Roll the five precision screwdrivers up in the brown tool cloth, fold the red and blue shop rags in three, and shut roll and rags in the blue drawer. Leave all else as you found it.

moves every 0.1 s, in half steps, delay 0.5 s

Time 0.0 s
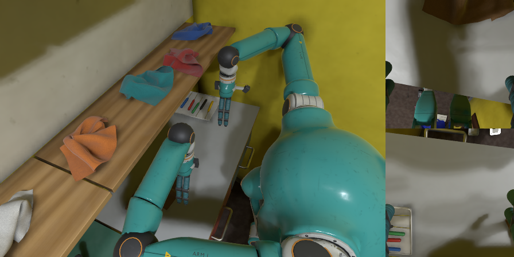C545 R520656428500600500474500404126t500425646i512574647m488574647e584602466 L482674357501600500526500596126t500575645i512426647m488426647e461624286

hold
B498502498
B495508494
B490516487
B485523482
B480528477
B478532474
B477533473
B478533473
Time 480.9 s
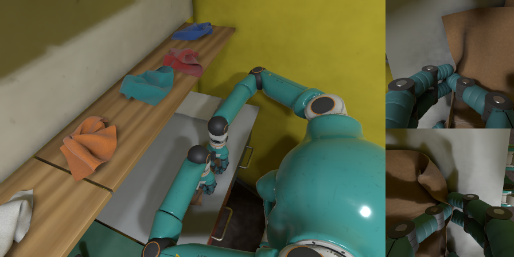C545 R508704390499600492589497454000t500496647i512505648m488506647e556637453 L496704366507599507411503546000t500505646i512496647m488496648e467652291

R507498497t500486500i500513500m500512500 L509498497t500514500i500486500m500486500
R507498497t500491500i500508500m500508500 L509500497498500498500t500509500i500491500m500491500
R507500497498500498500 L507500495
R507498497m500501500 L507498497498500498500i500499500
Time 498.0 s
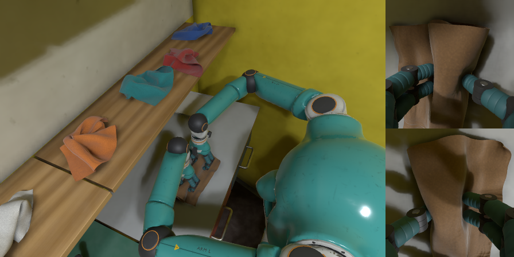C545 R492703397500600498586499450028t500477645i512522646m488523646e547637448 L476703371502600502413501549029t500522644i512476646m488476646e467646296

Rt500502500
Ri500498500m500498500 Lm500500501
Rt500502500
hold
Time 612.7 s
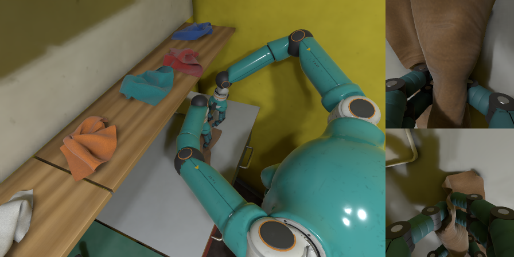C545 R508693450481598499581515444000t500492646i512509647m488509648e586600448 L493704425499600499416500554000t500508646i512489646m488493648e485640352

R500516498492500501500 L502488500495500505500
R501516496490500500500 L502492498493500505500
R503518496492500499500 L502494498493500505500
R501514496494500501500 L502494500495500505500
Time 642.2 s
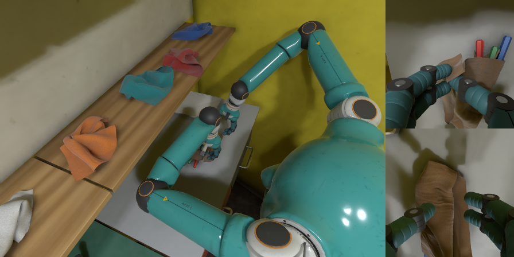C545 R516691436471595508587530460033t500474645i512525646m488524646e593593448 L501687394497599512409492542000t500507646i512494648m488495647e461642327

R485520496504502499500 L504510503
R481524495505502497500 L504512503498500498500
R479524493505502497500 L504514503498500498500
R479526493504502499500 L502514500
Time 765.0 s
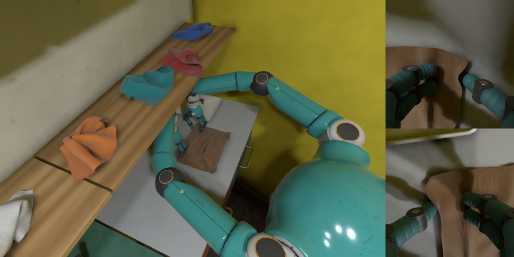C545 R487705453504600498587495451030t500476646i512523646m488523647e555631435 L464705414505600497413506549030t500524646i512477647m488477647e470651342

hold
Rt500506500i500495500m500495500 Lt500495500i500505500m500506500
R502504500 L502502500
Rt500506500i500495500m500495500 Lt500495500i500505500m500506499
Rt500506500i500495500m500495500 Lt500495500i500505500m500506499
Rt500506500i500495500m500495500 Lt500495500i500505500m500506500
Rt500506500i500495500m500495500 Lt500495500i500505500
Rt500506500i500495500m500495500 Lt500495500i500505500m500505500
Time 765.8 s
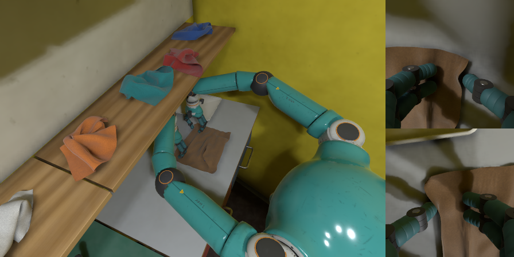C545 R487705453504600498587495451028t500477646i512522647m488523647e555631435 L464706414505600497413506549028t500523646i512478647m488478647e470651342

Rt500506500i500495500m500495500 Lt500495500i500505500m500506500
Rt500506500i500495500m500495500 Lt500495500i500505500m500506500
Rt500506500i500495500m500495500 Lt500495500i500505500m500506500
Rt500506500i500495500m500495500 Lt500495500i500505500m500506500
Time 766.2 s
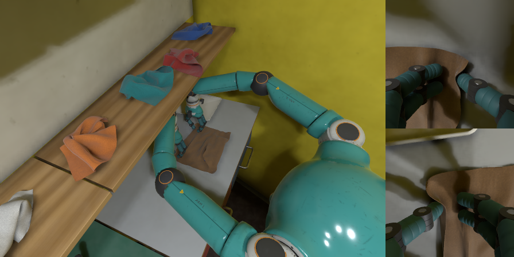C545 R487705454504600498587495451015t500484646i512515647m488516647e555631435 L464706414505600497413506549015t500517646i512484647m488486647e470651342

Rt500507500i500494500m500494500 Lt500495500i500505500m500506500
Rt500506499i500494500m500494500 Lt500495500i500506500
Rt500503498i500493499m500493499 Lt500494500i500506500m500505499
Rt500507497i500495498m500495498 Lt500495498i500503499m500506498
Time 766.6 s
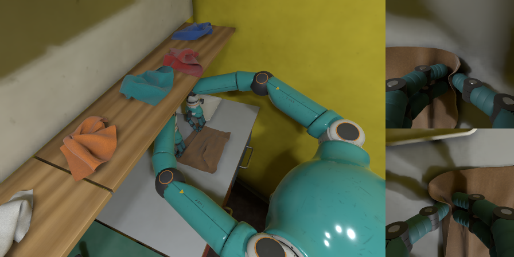C545 R487705454504600498587495451002t500491646i512510647m488511647e555631435 L464706414505600497413506549004t500511646i512490647m488492647e470651342

Rt500511496i500493497m500493497 Lt500491496i500506497m500509496
Rt500513495i500493496m500492496 Lt500489495i500508496m500510495
Rt500512495
Lm500510496
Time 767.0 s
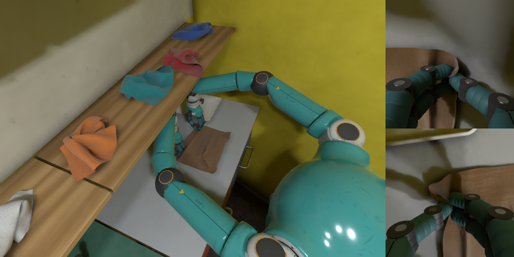C545 R487704453504600498587495451000t500494648i512507648m488508648e555631435 L464705414505600497413506549000t500508647i512495647m488495648e470651342

R502506500
hold
R504506501 L502504498
hold
R504504499
hold
L502504500
R502506500 L502504498
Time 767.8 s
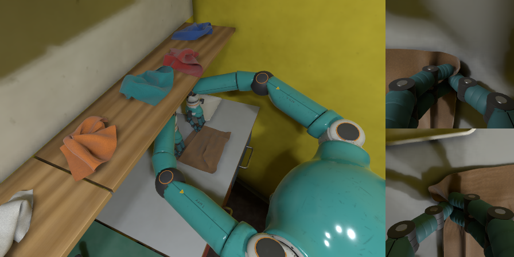C545 R487705453504600498587495451000t500495647i512506648m488507648e555631435 L464705414505600497413506549000t500507647i512496647m488495648e470651342

hold
R504504501
Re498496500 L502504498
hold
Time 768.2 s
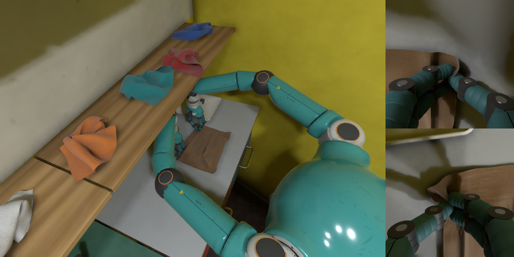C545 R488705453505600498587495451000t500495647i512506648m488507648e556631435 L464705414505600497413506549000t500507647i512496647m488496648e470651341

R502506498
hold
hold
hold
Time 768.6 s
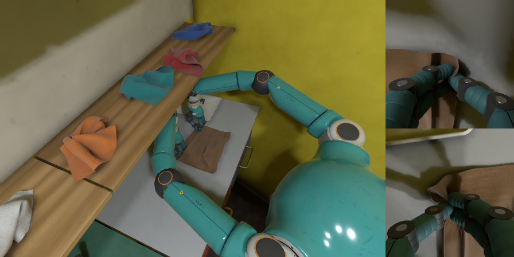C545 R488705453505600498587495451000t500495647i512506648m488507648e556631436 L465705414505600498413506549000t500507647i512496647m488496648e469651341

R504500501501500504500 L502498498503498505500
R506494499504500511500 L507492497511498508500
R507486497509498518500 L509484493518500513500
R507480495513498522500 L509478491522500516500
R509476493512498524500 L512476490524498516500
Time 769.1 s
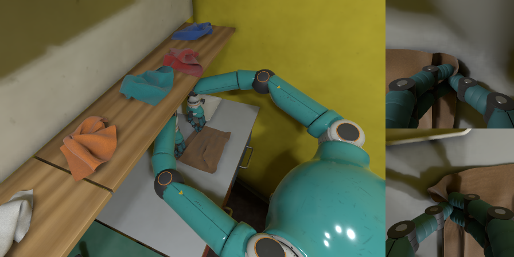C545 R488705453504600498587495451000t500495647i512506648m488507648e556630435 L465705414505600498413506549000t500507647i512496647m488496648e469652341

R509476495512498524500e552458514 L511476492524498516500
R513476494511498522500 L516476490520498515500
R518474491509498518500 L518474489518500515500
R524474488508498515500 L524474488514500514500
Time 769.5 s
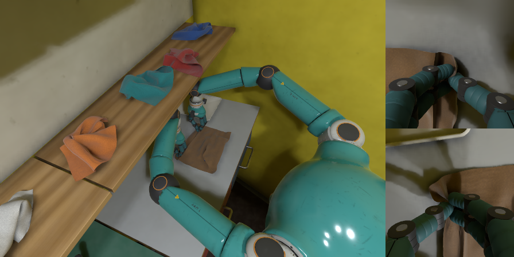C545 R489703453497600502588503452000t500495647i512506648m488507648e562626438 L466704413499600505412497548000t500507647i512496647m488496648e465652336

R526468488508500515500 L526468488510500514500
R529468486508500513500 L530466487506500513500
R529470486506500511500 L529468486506500513500
R522476489505500509500 L524474490504500511500
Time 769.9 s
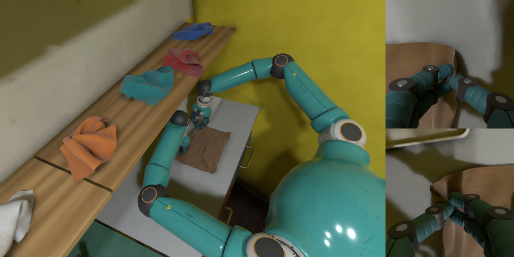C545 R491698452480597511586523455000t500496647i512507648m488507648e574617442 L469698411487597521413478545000t500507647i512496647m488496648e459651327

R515484492503500507500 L515482492503500509500
L509492495501500504500
R502498500
hold
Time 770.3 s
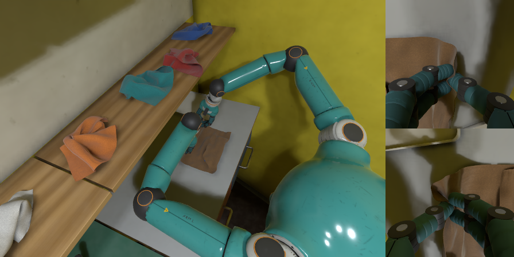C545 R496692449469594516583535457000t500496647i512507648m488507648e585612444 L474692409477593529416466543000t500507647i512496647m488495648e457648325

R500500500
hold
hold
R498500502 L498500502
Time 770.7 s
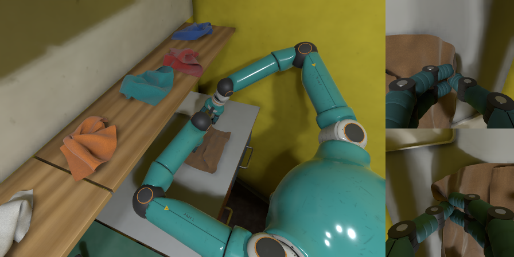C545 R499688448464591519581541458000t500496647i512507648m488507648e591610444 L478688407471590532419459542000t500507647i512496647m488495648e457646325

R495500505 L495500505 B498501499
R493500509 L494500509 B495502499
R490500511 L492500511 B492503498
R488498512e492498497 L490498513502498500500 B491504498
R485500516500498500500 L485500516 B489504497
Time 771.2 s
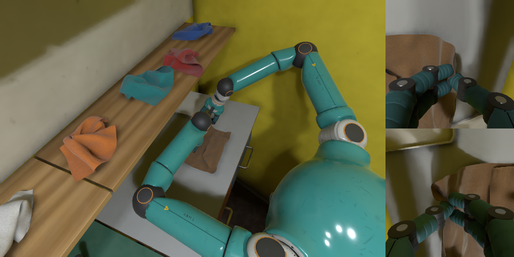C545 R499688448464591519581540458000t500496647i512507648m488507648e591610444 L478688407471590532419459542000t500507647i512496647m488495648e457646325

R481500519 L483500518500498500500 B488505497
R480500523 L483500520 B487505496
R480500523 L485498520 B486506496
R478500523500498502500 L482500522500498500500 B485506496
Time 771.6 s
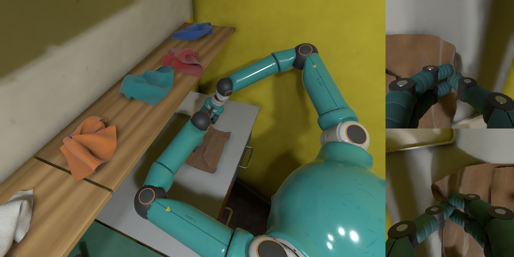C545 R499688448464592519581540458000t500496647i512507648m488507648e591610443 L477688408471590532419459542000t500507647i512496647m488495648e459646324

R478498523 L480500521 B485506496
R480500523502498500500 L480500521 B486506496
R480500521 L482500522 B487505497
R481500519 L485502520500498500500 B488505497
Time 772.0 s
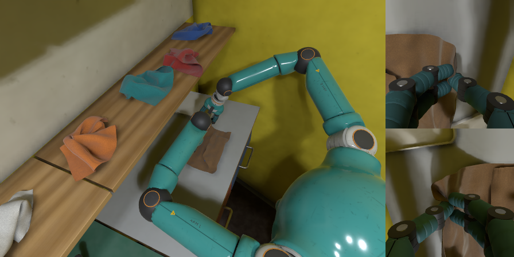C545 R499688448465592519581540458000t500496647i512507648m488507648e591611437 L477688407471590532419459542000t500507647i512496647m488495648e462646323

R485500518500498500500e486506498 L487500516 B489504497
R487500516e488502496 L490500513 B491504497
R490500513 L490500511 B493503498
R493502507 L493500509 B495502499
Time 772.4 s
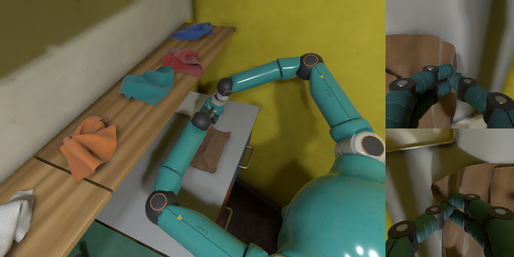C545 R499688448464591519581541458000t500496647i512507648m488507648e592614431 L478687407471590532419459542000t500507647i512496647m488495648e467645320

R495502505
hold
hold
hold
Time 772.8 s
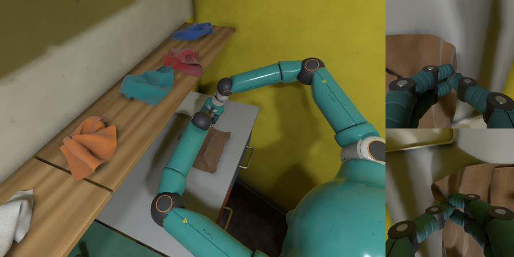C545 R499687448464591519581541458000t500496647i512507648m488507648e592615426 L478688407471590532419459542000t500507647i512496647m488495648e471645319

hold
hold
R509494497502500502500 L509494497502500502500
R517488493501500504500 L517486493
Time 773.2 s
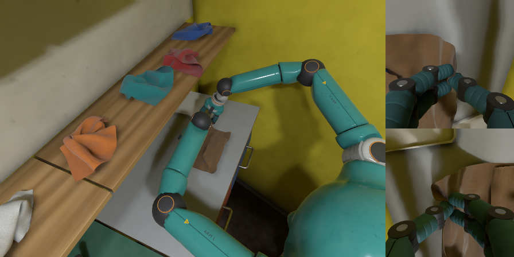C545 R499688448464591519581541458000t500496647i512507648m488507648e592616425 L478687407471590532419459542000t500507647i512496647m488495648e472645318

R526480488501500506500 L526476488503500505500
R531474485503500507500 L533470485503500507500
R533472483505500507500 L535470483503500507500
R535474483503500507500 L535470485503500507500
R537482484500500502500 L537476484502500502500
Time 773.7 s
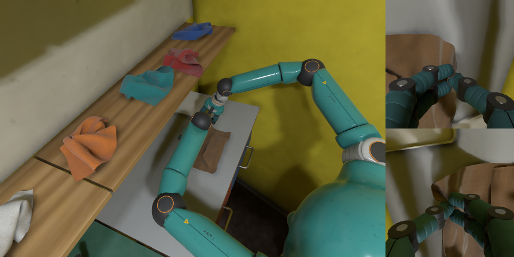C545 R500687448464591519581541458000t500496647i512507648m488507648e593616425 L478687407471590532419459542000t500507647i512496647m488495648e472645318

R539486484497500495500e533484497 L541482482498500498500
R539488482497500491500 L541486482495500493500
R537488482497500491500 L539488482495500491500
R530494487497500493500 L533492485497500493500
